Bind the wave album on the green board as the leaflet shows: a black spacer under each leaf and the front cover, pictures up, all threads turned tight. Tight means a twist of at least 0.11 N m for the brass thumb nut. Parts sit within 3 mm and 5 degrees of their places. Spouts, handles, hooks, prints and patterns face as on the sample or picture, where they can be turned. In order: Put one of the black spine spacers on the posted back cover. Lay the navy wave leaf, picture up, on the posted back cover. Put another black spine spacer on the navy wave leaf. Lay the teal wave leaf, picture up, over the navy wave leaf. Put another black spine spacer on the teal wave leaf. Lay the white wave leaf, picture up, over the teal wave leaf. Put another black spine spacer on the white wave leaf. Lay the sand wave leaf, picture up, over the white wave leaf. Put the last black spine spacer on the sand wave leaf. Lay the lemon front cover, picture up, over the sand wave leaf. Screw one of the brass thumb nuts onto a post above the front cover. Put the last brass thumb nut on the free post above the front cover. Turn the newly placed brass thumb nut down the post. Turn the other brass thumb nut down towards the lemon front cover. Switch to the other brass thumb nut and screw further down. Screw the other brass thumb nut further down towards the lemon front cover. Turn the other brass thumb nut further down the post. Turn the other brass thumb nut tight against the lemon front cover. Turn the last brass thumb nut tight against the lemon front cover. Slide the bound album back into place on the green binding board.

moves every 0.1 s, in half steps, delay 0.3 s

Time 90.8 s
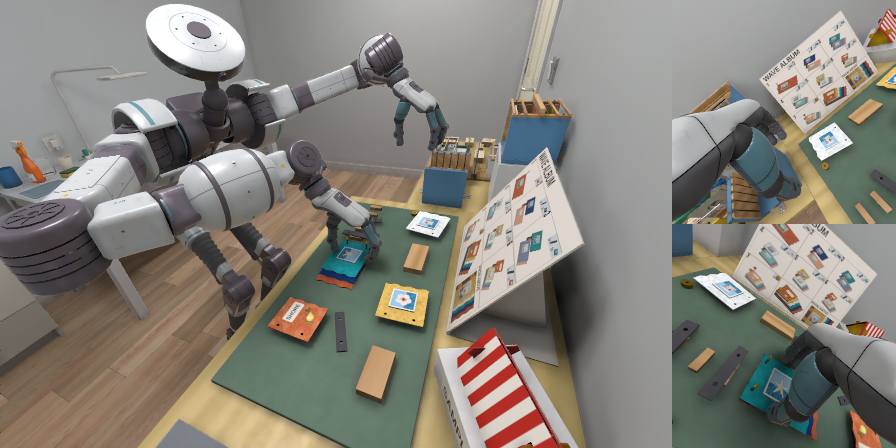C532 R502614408500600500590500457077t522509653i530607654m506607655e389559344 L554570470500600500417500556077t521491653i530394654m506394655e528534598

R500470500
R500478500
R500486500
hold
hold
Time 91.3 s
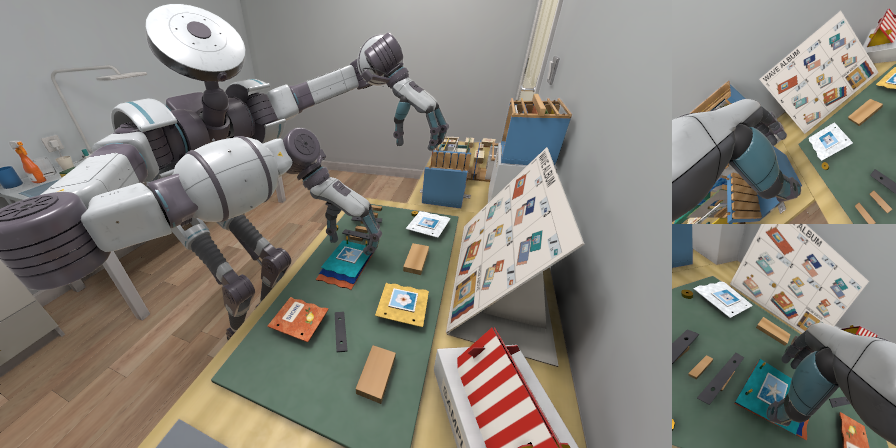C532 R502607408500600500590500457077t522509653i530607654m506607655e389556344 L554570470500600500417500556077t521491653i530394654m506394655e528534598

R500500500
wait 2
R501498507e503492500
R501494516
R504488533500502500500
R506486551
R507490564500502500500
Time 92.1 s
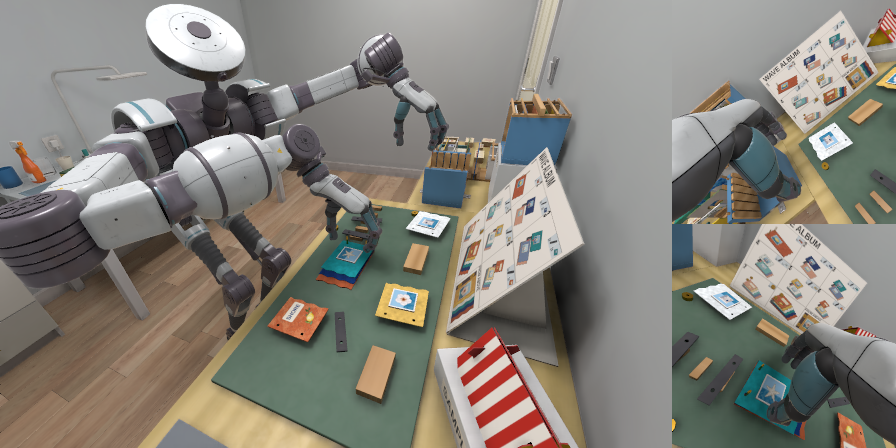C532 R502606408500600500590500457077t522509653i530607654m506607655e389555344 L554570470500600500417500556077t521491653i530394654m506394655e528534598

R507498569500502500500e560490519
R507504564499504501500
R505508552
R503508537
R502508521
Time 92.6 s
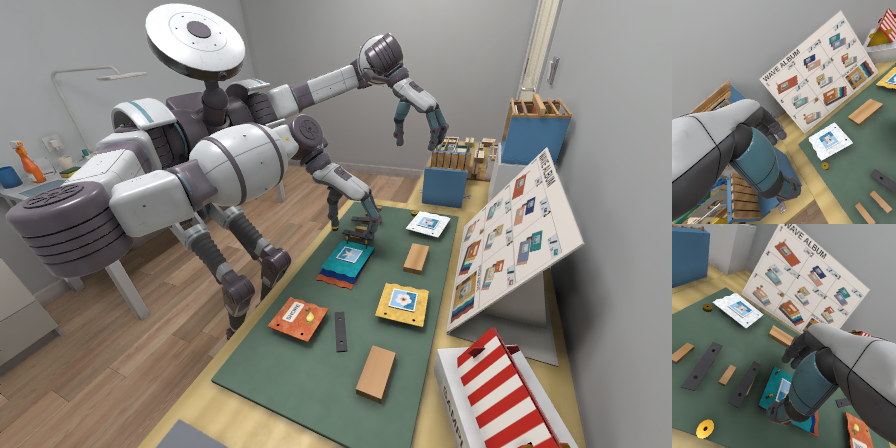C532 R503604421500600500589500455077t522509653i530607654m506607655e399553348 L554570470500600500417500556077t521491653i530394654m506394655e528534598

R501504510
hold
hold
hold
R506504503
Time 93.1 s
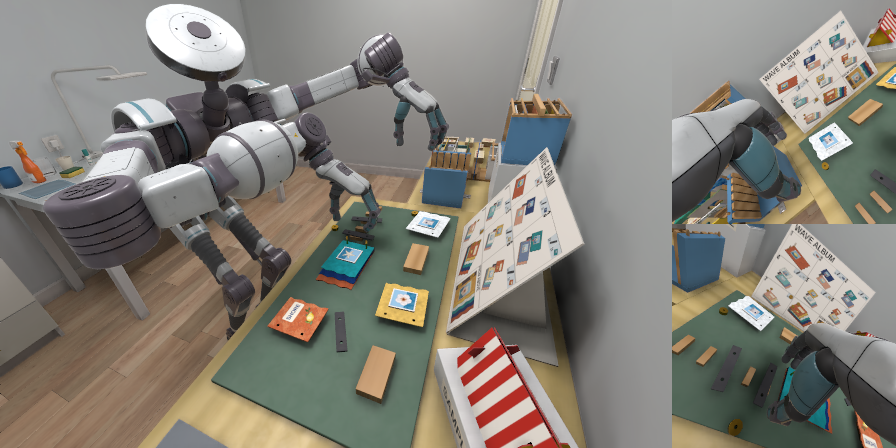C532 R503605430500600500589500454077t522509653i530607654m506607655e408554351 L554570470500600500417500556077t521491653i530394654m506394655e528534598

R511512508
R518522513
R521528513500498497500
R516530510e513514507
R507530504e507512504
R501526501500500500500
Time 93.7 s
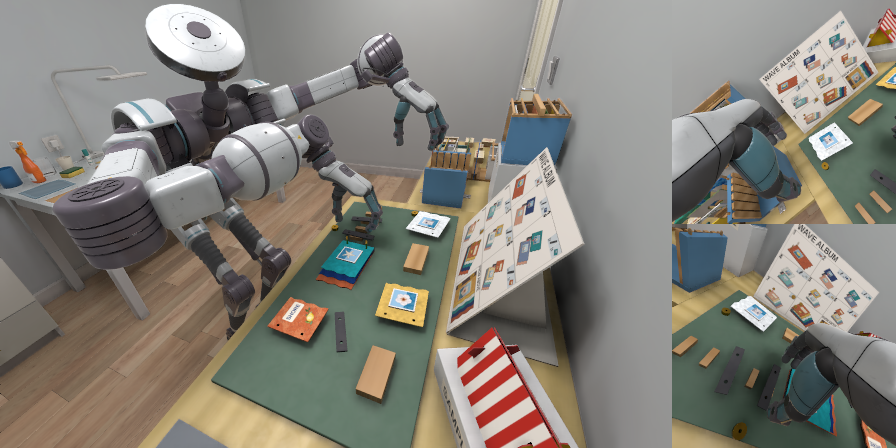C532 R505607431499600500589501454077t522509653i530607654m506607655e410555352 L553570470500600500417500556077t521491653i530394654m506394655e528534598

R500524500
R500516500
R500510500
hold
hold
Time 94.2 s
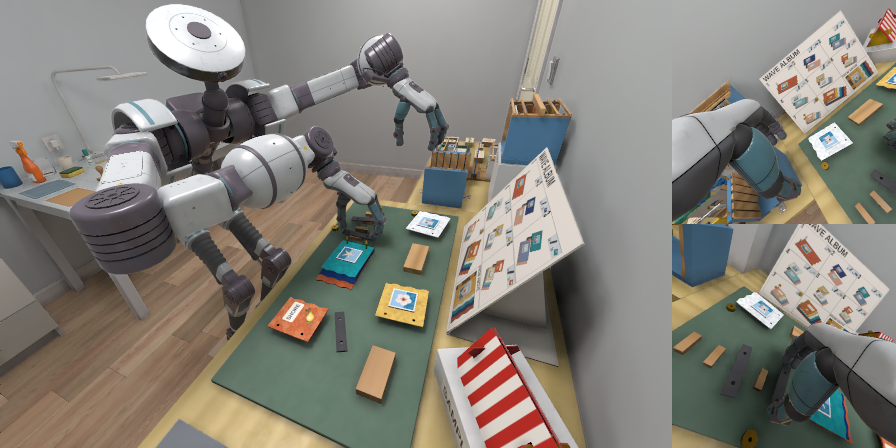C532 R508614433500600500589500455077t522509653i530607654m506607655e412559353 L553570470500600500417500556077t521491653i530394654m506394655e528534598

hold
Rt500501500i500498500m500498500
Rt500505500i500494500m500495500
Rt500508500i500491500m500491500
Rt500511500i500489500m500488500
Rt500511500i500490500m500501500
Rt500503500i500499500m500499500
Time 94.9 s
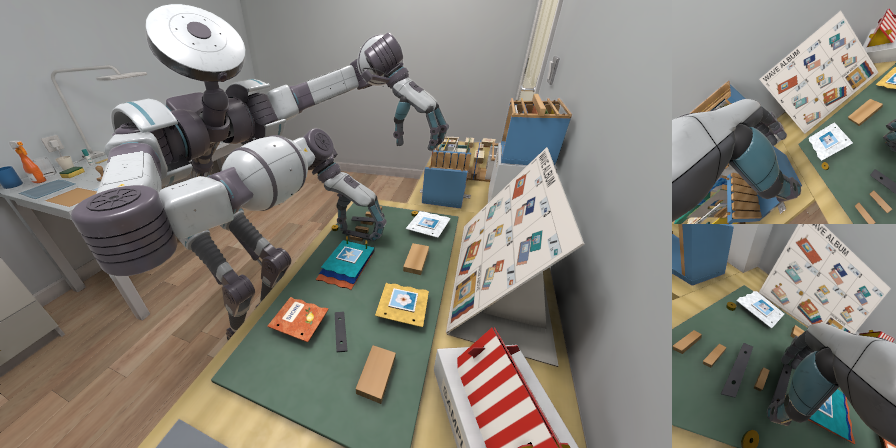C532 R508615433500600500589500455074t522510653i530604654m506605654e412559353 L553570470500600500417500556077t521491653i530394654m506394655e528534598

Rt500508499i500496499m500498499
Rt501512499i500493499m500496499
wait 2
R500500500
R500496500
R500488500
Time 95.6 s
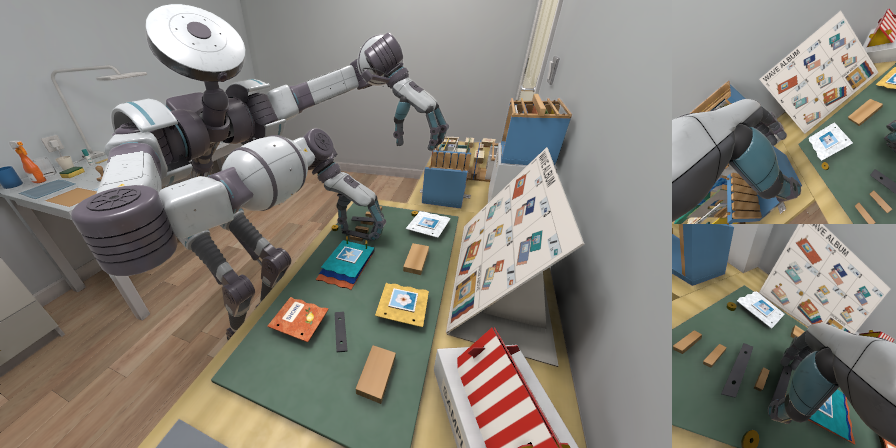C532 R508615433500600500589499455069t521513653i530600654m506604654e412559353 L553570470500600500417500556077t521491653i530394654m506394655e528534598

R500478500
R500470500
R500466500e500476500
R500470500
R500480500
R500492500
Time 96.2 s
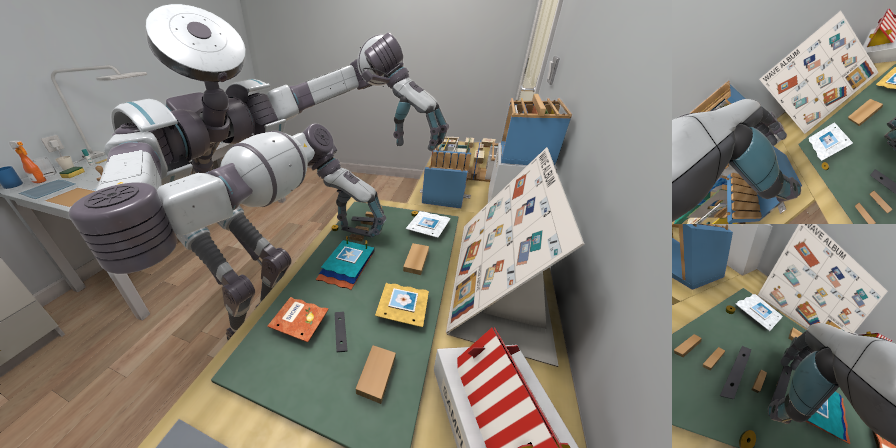C532 R508611433500600500589500455069t521513653i530600654m506604654e412558353 L554570470500600500417500556077t521491653i530394654m506394655e528534598

hold
hold
R499496496
R496492490
R494484480
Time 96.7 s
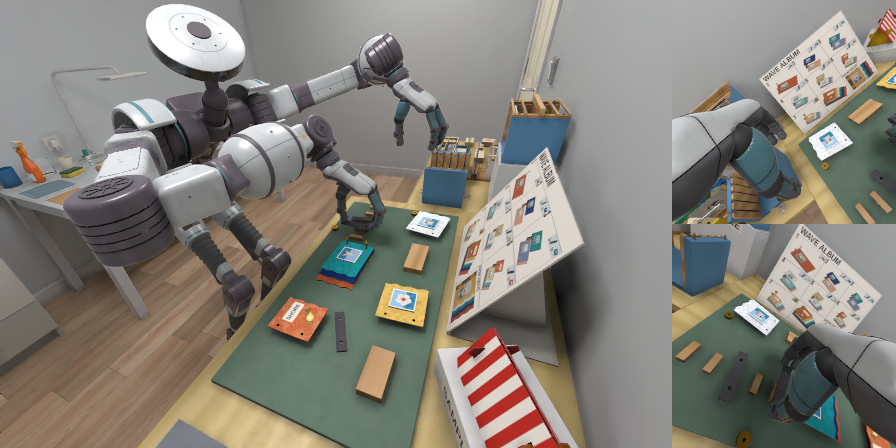C532 R508607433500600500589500455069t521513653i530600654m506604654e412555353 L554570470500600500417500556077t521491653i530394654m506394655e528534598

R491480469
R488480458
R486488452e452492480
R486498452e453496482
R487506456e460504486
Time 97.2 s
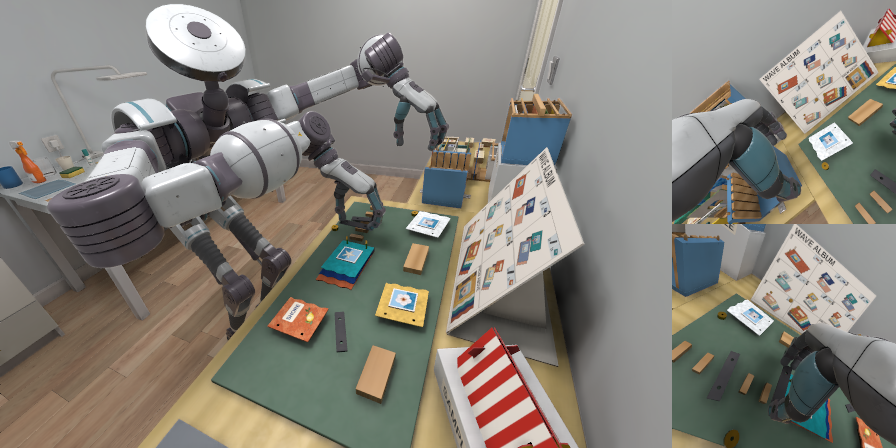C532 R506604428500600500589500455069t521513653i530600654m506604654e409554351 L554570470500600500417500556077t521491653i530394654m506394655e528534598

R490510468501500501500e469508489
R493510476e474504492
R494508483
R497506489
hold
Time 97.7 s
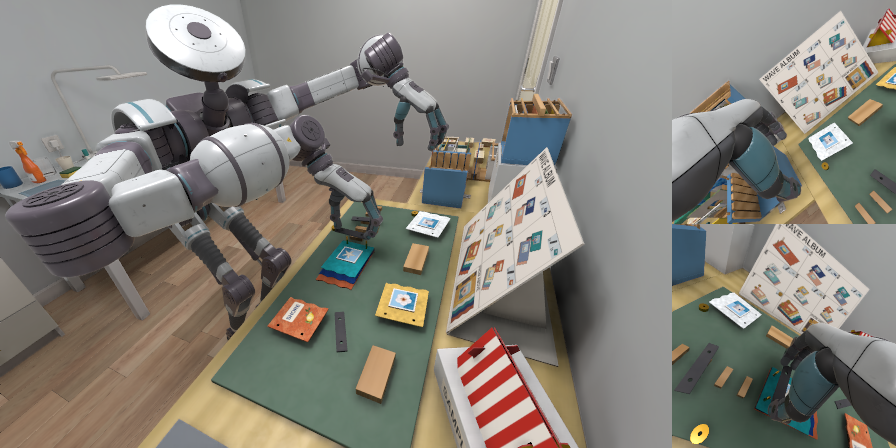C532 R503604417500600500589500455069t521513653i530600654m506604654e398554347 L554570470500600500417500556077t521491653i530394654m506394655e528534598

hold
hold
hold
hold
hold
hold
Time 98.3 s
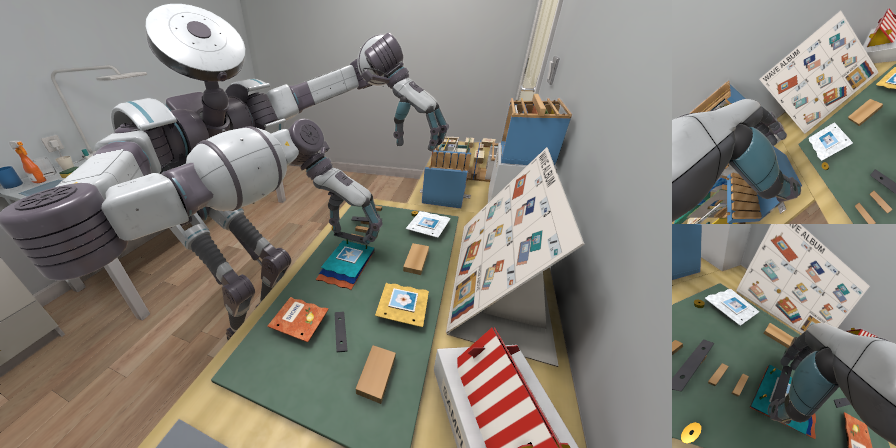C532 R503605415500600500589500455069t521513653i530600654m506604654e396554346 L554570470500600500417500556077t521491653i530394654m506394655e528534598

R504502507
R510504513
R513506515500498500500
R513508515
R510508513
R507508510
R504506507
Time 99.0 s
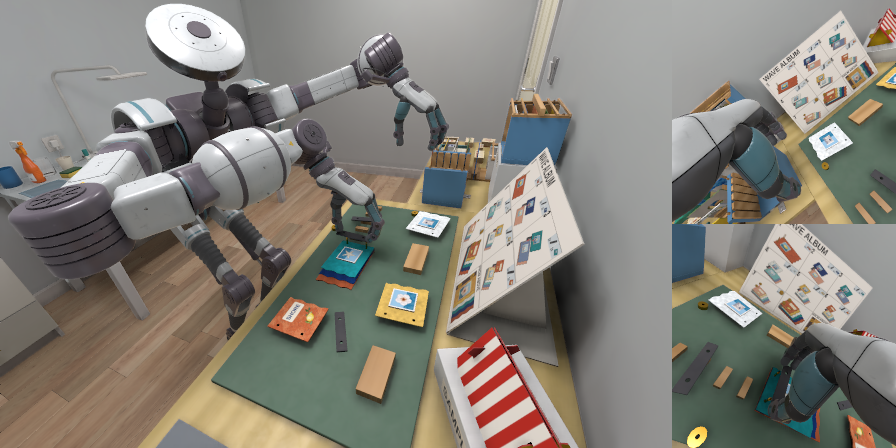C532 R505606418500600500590500455069t521513653i530600654m506604654e398555347 L554570470500600500417500556077t521491653i530394654m506394655e528534598

hold
R500502500
hold
hold
hold
R501502499
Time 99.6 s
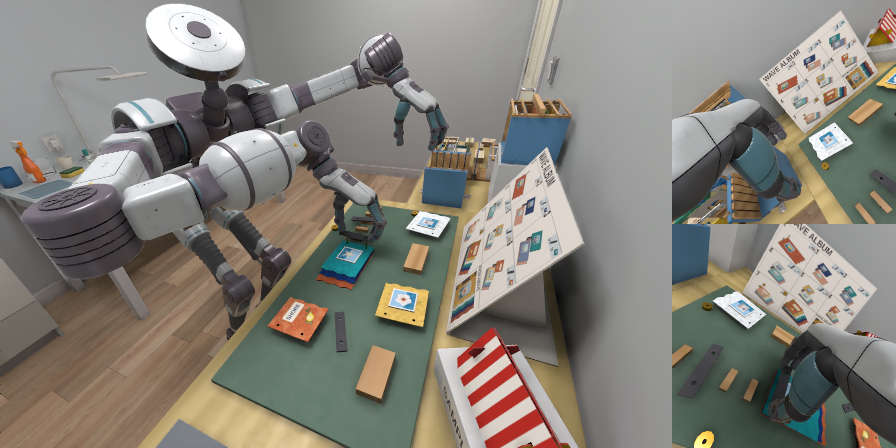C532 R506607420500600500590500456069t521513653i530600654m506604654e401556348 L554570470500600500417500556077t521491653i530394654m506394655e528534598

R503504497
R503506497500498500500
R503506497
hold
R500504497
R500504497
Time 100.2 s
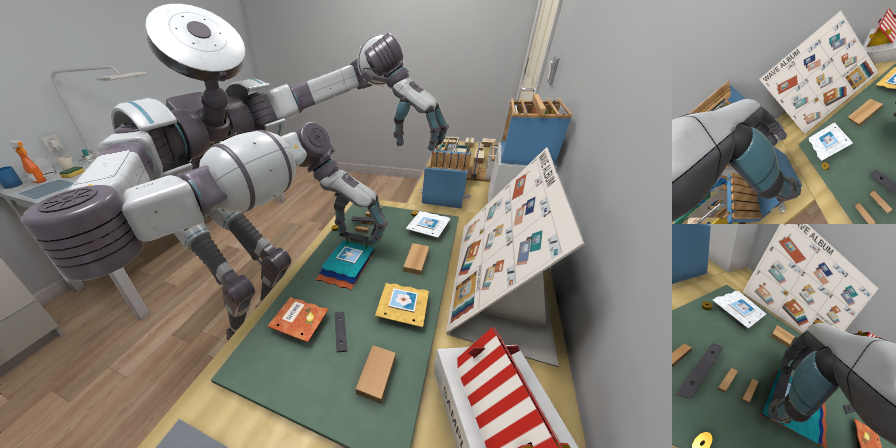C532 R507608419500600500590500456069t521513653i530600654m506604654e401556348 L554570470500600500417500556077t521491653i530394654m506394655e528534598

R500506500
R500506500
R499506501
hold
hold
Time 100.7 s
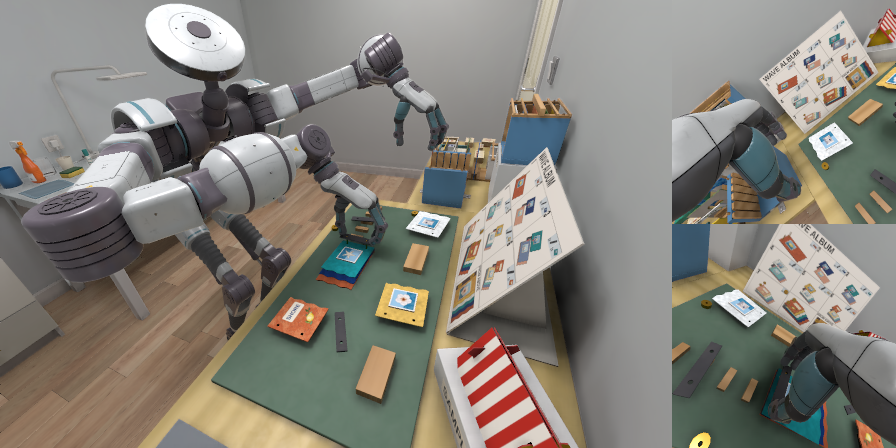C532 R507609419500600500590500456069t521513653i530600654m506604654e400557348 L553570470500600500417500556077t521491653i530394654m506394655e528534598

hold
R500504500
R500506500
R500508500
R500506500
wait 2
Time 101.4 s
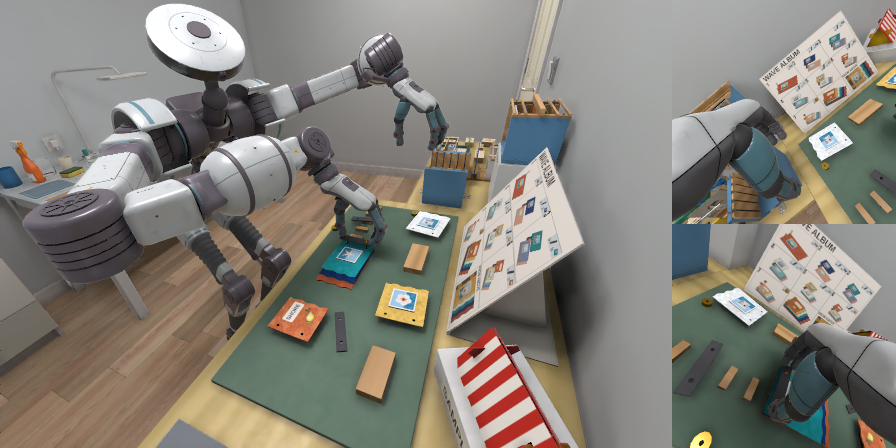C532 R506610419500600500590500456069t521513653i530600654m506604654e400558348 L554570470500600500417500556077t521491653i530394654m506394655e528534598

hold
hold
R500504500
R500510500e500498500
R500514500
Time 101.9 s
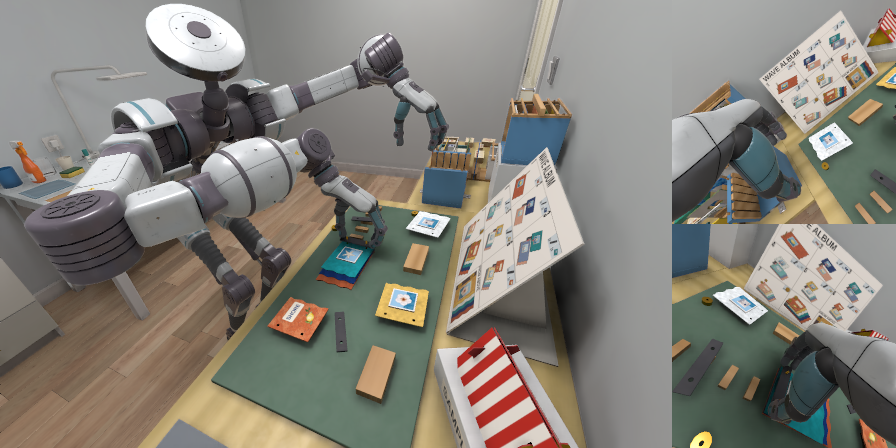C532 R507611419500600500590500456069t521513653i530600654m506604654e400558348 L554570470500600500417500556077t521491653i530394654m506394655e528534598

R503510500
R500508500
R500504500
hold
hold
